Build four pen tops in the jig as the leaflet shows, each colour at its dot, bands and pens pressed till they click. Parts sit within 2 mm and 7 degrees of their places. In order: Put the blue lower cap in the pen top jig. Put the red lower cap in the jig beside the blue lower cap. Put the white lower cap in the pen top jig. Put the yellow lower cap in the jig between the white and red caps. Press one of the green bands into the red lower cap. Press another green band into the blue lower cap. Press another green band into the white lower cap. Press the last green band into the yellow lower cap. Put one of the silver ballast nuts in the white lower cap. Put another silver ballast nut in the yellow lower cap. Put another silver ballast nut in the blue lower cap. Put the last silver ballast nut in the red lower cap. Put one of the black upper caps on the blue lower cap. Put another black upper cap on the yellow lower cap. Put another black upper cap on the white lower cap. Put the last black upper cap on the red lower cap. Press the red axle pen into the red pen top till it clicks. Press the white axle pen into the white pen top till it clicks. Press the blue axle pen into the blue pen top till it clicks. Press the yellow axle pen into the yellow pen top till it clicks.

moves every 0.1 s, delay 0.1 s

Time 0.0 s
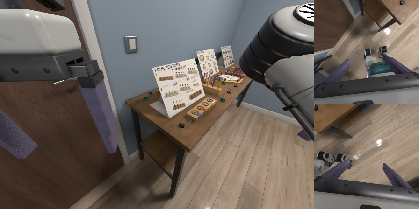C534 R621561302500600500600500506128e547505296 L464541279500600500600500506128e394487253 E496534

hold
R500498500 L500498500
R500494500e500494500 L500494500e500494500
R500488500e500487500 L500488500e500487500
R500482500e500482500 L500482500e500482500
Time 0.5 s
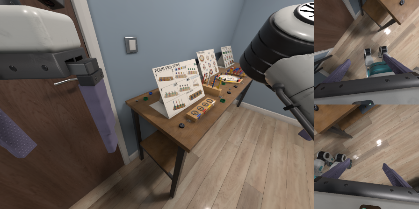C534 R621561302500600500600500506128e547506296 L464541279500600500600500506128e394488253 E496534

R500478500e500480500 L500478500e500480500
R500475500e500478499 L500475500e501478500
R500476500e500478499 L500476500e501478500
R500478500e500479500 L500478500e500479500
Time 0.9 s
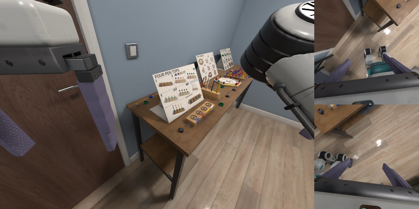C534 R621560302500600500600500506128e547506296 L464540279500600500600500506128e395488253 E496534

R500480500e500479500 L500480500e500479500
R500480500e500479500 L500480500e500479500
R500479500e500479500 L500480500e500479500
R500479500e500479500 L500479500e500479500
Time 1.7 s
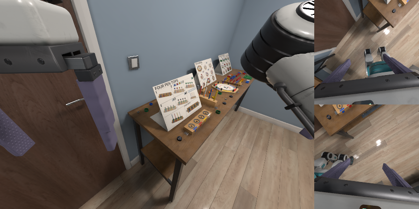C534 R621560302500600500600500506128e547505295 L464540279500600500600500506128e395488253 E496534

R500479500e500480500 L500479500e500480500
R500480500e500480500 L500480500e500480500
R500481500e500480500 L500481500e500480500
R500484500e500482501 L500484500e499481501
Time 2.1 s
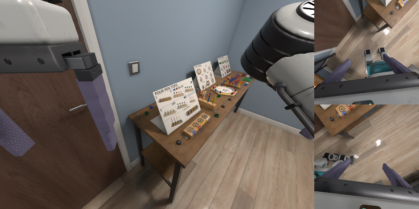C534 R621560302500600500600500506128e547505295 L464540279500600500600500506128e395488253 E496534

R500489500e499486501 L500489500e499484501
hold
hold
hold
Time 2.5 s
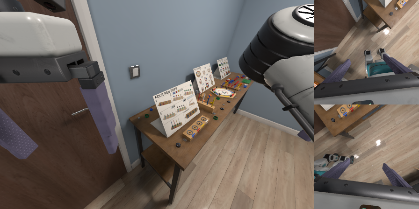C534 R621562302500600500600500506128e547505296 L464542279500600500600500506128e394487253 E496534

hold
hold
R500499500 L500499500
B500500495
B499500487
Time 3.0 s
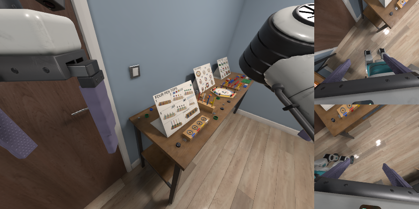C534 R621561302500600500600500506128e547505296 L464541279500600500600500506128e394487253 E496534

B499500477
R501500499 B499500467
B498500457
L501500501 B498500449
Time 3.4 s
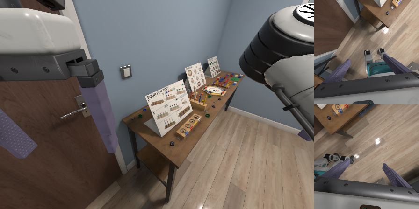C534 R621561302500600500600500506128e546505297 L464541279500600500600500506128e394487251 E496534

R501500499 B498500441
B497500435
B497500430
R500500499 B497500426
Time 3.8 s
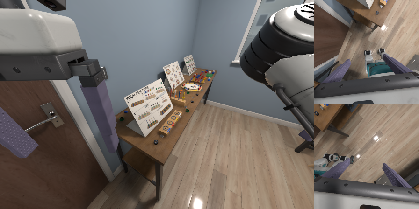C534 R621561302500600500600500506128e545505297 L464541279500600500600500506128e394487250 E496534

R500500499 B497501422
B497501421
B497500421
B497500422
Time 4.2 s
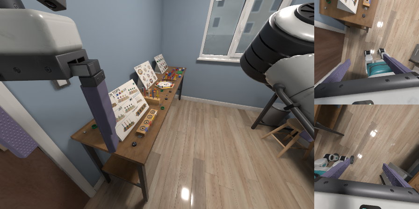C534 R621561301500600500600500506128e545505297 L464541279500600500600500506128e394487250 E496534

B497500425
B497500429
B497500433
B497500439
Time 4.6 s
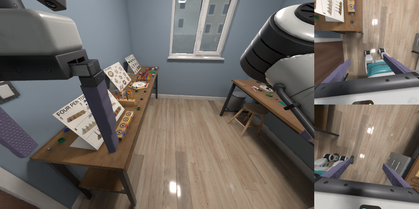C534 R621561301500600500600500506128e545505297 L464541279500600500600500506128e394487251 E496534

B498500447
B499500456
R499499501 B499500464
B499500473
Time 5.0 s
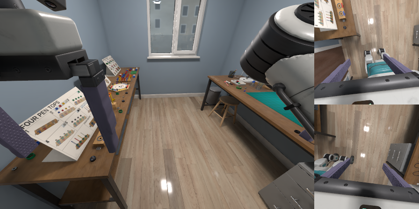C534 R621561301500600500600500506128e546505296 L464541279500600500600500506128e394487252 E496534

B499500483
R499500501 L499500499
B504500499
B512500499
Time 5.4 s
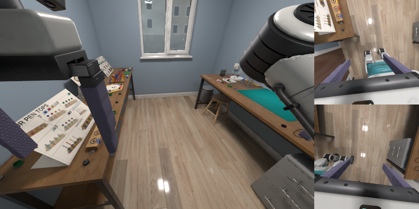C534 R621561302500600500600500506128e547505296 L464541279500600500600500506128e394487253 E496534

B520500497
B528500496
B536500495
B544500494
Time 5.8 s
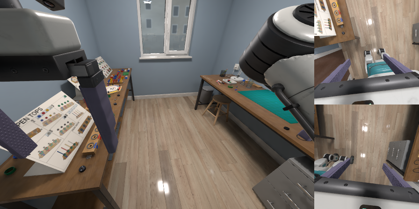C534 R621561302500600500600500506128e547505294 L464541279500600500600500506128e394487251 E496534

B550500493
B555500493
B560500492
B564499491
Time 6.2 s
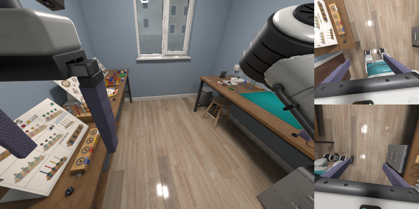C534 R621561302500600500600500506128e547505293 L464541279500600500600500506128e394487250 E496534

B566499491
B568499491
B570500491
B570500490
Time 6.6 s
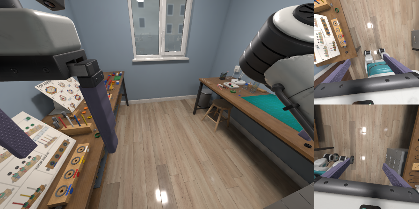C534 R621561302500600500600500506128e547505292 L464541279500600500600500506128e394487249 E496534

B568499490
B566499491
B564499492
B560500492
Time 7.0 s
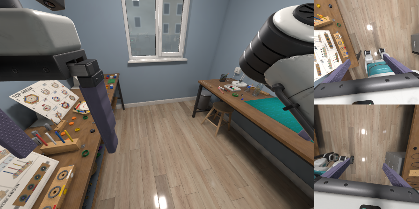C534 R621561302500600500600500506128e547505292 L464541279500600500600500506128e394487249 E496534

B554500492
B548500493
B542500495
B536500496
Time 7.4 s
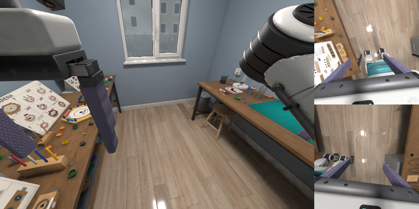C534 R621561302500600500600500506128e547505293 L464541279500600500600500506128e394487250 E496534

B528500496
B520500497
B512500498
B505500500
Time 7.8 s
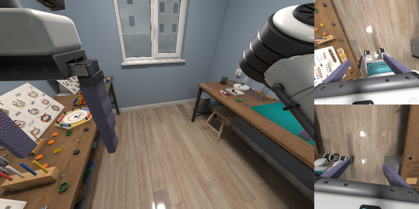C534 R621561302500600500600500506128e547505295 L464541279500600500600500506128e394487252 E496534

B503500506
B506500516
B510500526
B515500535
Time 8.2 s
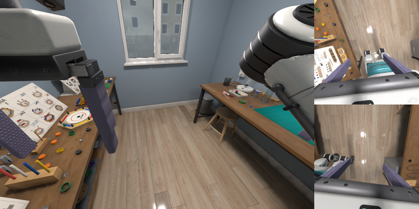C534 R621561302500600500600500506128e548505295 L464541279500600500600500506128e395487254 E496534

R499500502 B519500543
L499500500 B522501551
B525502558
B528502565
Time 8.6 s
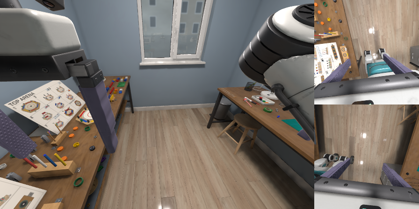C534 R621561302500600500600500506128e547505296 L464541279500600500600500506128e394487253 E496534

R499500501 B530502570
B531502574
B532502577
B533502580
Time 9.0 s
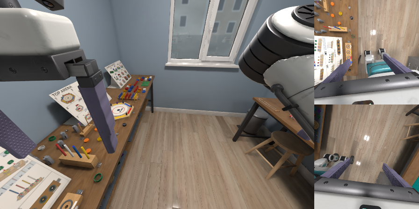C534 R621561302500600500600500506128e549505293 L464541279500600500600500506128e395487254 E496534

B533503580
B533503579
B532502577
B531502575
